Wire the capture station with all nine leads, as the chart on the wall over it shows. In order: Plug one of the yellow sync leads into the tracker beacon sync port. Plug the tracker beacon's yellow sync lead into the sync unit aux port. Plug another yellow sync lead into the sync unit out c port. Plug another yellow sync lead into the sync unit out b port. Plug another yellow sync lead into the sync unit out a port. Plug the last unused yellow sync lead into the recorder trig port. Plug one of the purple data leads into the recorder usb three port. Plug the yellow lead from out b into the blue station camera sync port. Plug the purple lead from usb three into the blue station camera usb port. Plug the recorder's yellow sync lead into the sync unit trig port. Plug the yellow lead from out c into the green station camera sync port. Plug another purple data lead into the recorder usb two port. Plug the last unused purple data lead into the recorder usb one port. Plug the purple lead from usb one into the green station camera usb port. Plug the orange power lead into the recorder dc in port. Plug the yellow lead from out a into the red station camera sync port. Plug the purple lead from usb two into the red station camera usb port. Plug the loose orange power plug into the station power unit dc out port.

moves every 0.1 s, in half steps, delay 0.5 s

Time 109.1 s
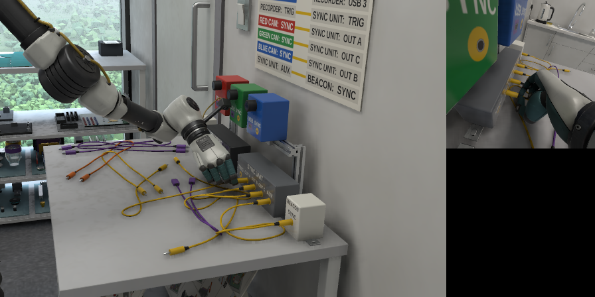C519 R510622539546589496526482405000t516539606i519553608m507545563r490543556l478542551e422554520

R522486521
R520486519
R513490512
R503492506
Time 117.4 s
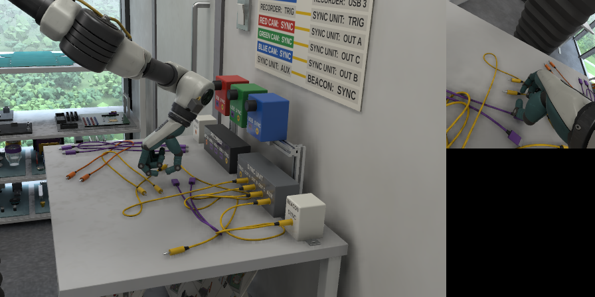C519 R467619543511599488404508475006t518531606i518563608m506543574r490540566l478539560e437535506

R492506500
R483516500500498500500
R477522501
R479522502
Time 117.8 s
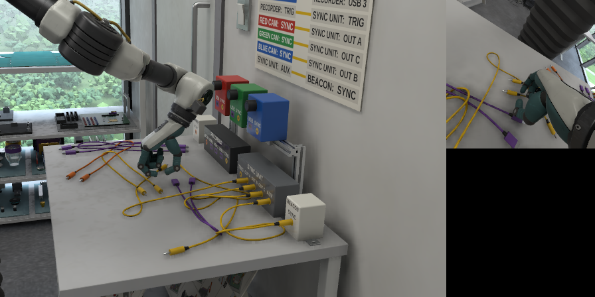C519 R467619543511599489405507471006t518531606i518563608m506543574r490540566l478539560e437536506

R486522503
R493520502
R497514500
R497510500
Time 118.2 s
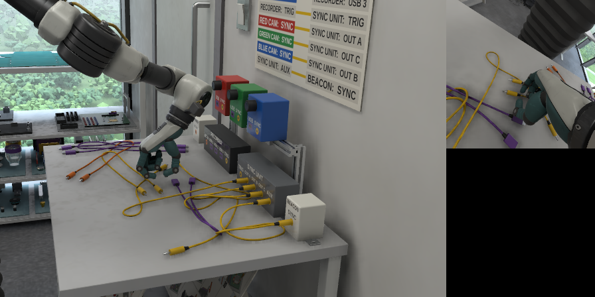C519 R465622543511599489405507470006t518531606i518563608m506543574r490540566l478539560e435538506

R499504501
R497504500
hold
hold
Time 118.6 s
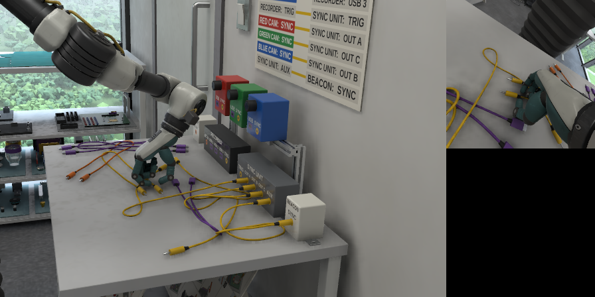C519 R463626544511599489405507470006t518531606i518563608m506543574r490540566l478539560e433542508

hold
Rt500505500i500497501
hold
Ri500496501
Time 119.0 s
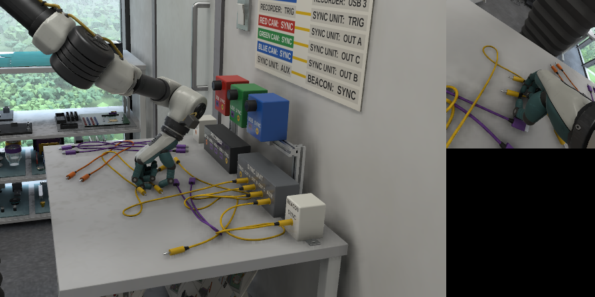C519 R463628544511599489405507470006t518531606i518562607m506543574r490540566l478539560e432543509

Rt500502500i500496501
hold
Rt500497500i500496501
Rt500498500i500501501
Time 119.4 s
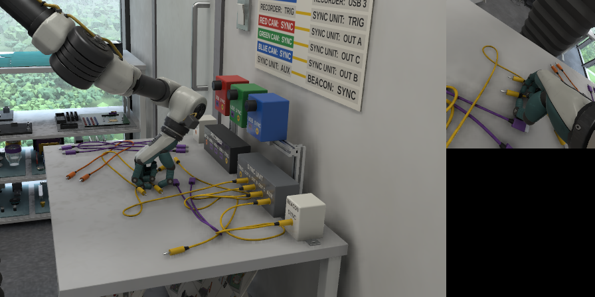C519 R463628543510599489405507470002t518535607i518560607m506543574r490540566l478539560e431544509

Rt500503498i500498499m500500499r500500499l501501499
Rt501509496i501494497m500500497r500500497l501500497
Rt501511495i502491496l501500497
Rm500500497r500500497l501500497
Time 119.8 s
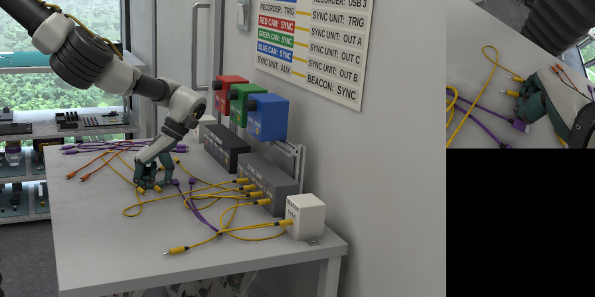C519 R463628543510599489405507470000t518536606i519556607m506543574r490540566l478539560e431544509

Ri501492496m500500497r500500497l501500497
R497496500t501509495i500492496m500500497r500500497
R497492500m500500497r500500497l500500498
R497486500i502491496m500500497r500500497l500500498
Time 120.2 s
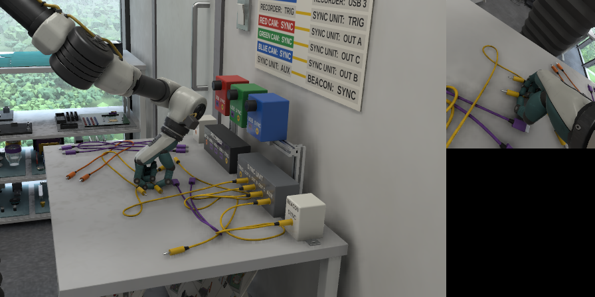C519 R463628543511599489405507470000t518538605i519554606m506543572r490540564l479539558e431544509

R497480500t501506497i501494497m500500497l500501498
R497478500t500504499i500496499m500500497r499501498l500501498
R499476501t500504498m500500497
R499480499m500501498l500501499
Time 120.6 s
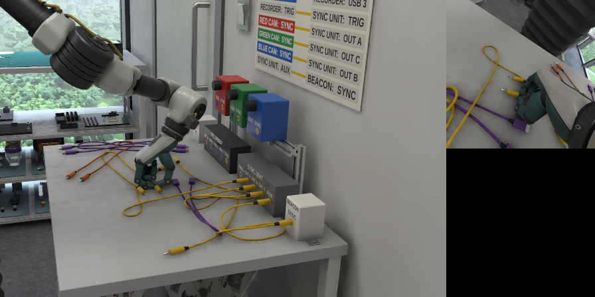C519 R463628544511599489405507470000t518538605i519554606m506543569r491540560l480539555e431544509

Rr500501499
R497494500
hold
Rt501505498m500501499r500502499l500501499
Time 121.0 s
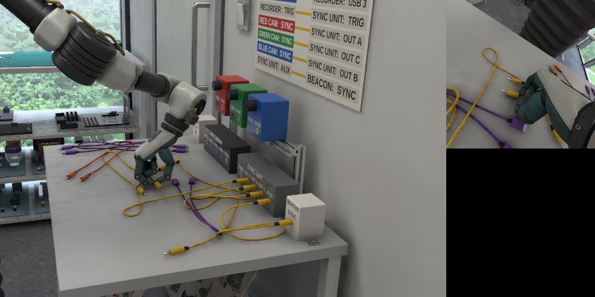C519 R463625543511599489405507470000t517537606i519554608m506544564r490541557l479540552e434540507

Rt501506497i501495497
R500490500500510500500i501494497
R500484500500522500500t501507497
R503476500500536500500
R499472501500546503500
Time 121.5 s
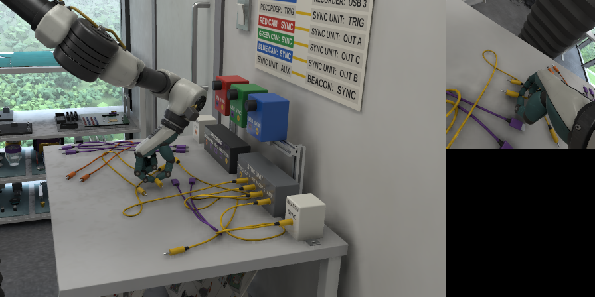C519 R463623543511599489405507470000t517537606i519554608m506545563r490542556l478541551e434539506

R499466507499560504500t501507496i501493496
R496464513496570504500
R500464520493574504500t502509495i502492495
R505464527493576504500t502510495i502491495
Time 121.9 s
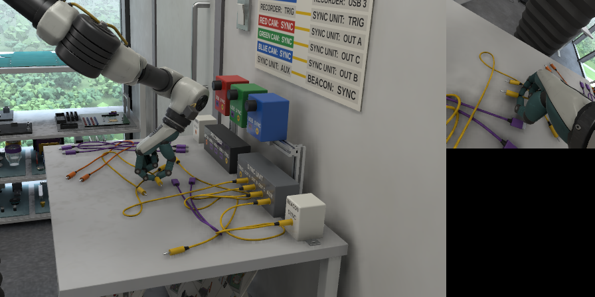C519 R463621543509599488402507483000t517538606i519554608m506545562r490543556l478542550e437535505

R511468535493576504500t501509495
R517470541493576502500t501507496i500493496
R518476545492574500500t501506497i499494497
R522480546490574499500t501507496
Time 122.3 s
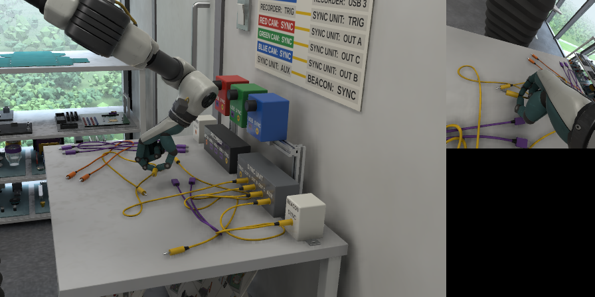C519 R463615545500598483404505527000t517538606i519554608m506545562r490543556l478542550e443524502

R522488546492574500500i499493496
R525492543493574499500t502509495i500492495
R526498542494576497500t502510494i501490494
R531502540494574497500t502512494
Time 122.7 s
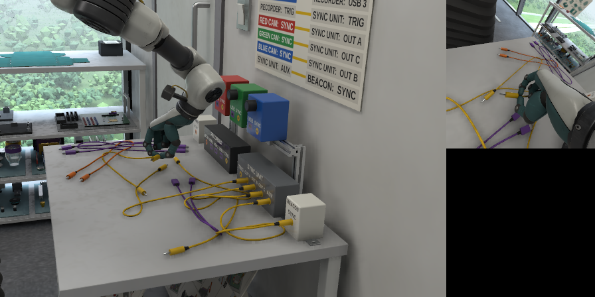C519 R466610553488597480430506571000t517538606i521553608m506545562r490543556l478542550e446514502

R531506535497572497500t502513493i501488492
R529506530498566496500t503514492i502487491
R527506523500560497500
R525506521503554497500
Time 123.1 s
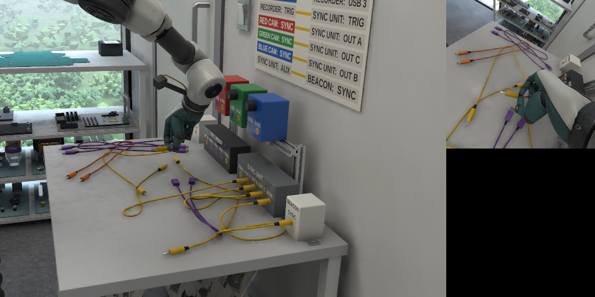C519 R471609561480596482468511594000t517538606i520553608m506545562r490543556l478542550e447511502

R520506516504548498500t503514492i503487492
R512504514504542498500t502512493i502488493
R507500513504536501500t502511494i502489494
R503500511504534501500t502510495i502491495
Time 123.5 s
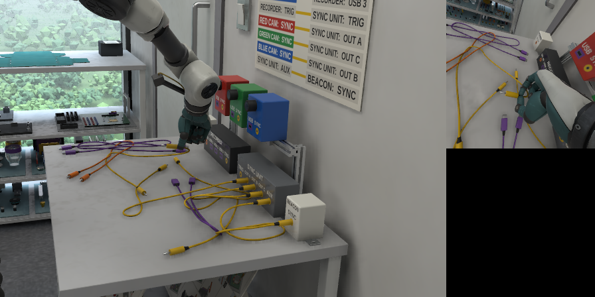C519 R478611569475596492520513597000t517539606i519553608m506545562r490543556l478542550e447509502

R502498510504532501500t501507497i500494496
R497498509501532501500t502507497
R497498511500532503500
R497498511499536501500
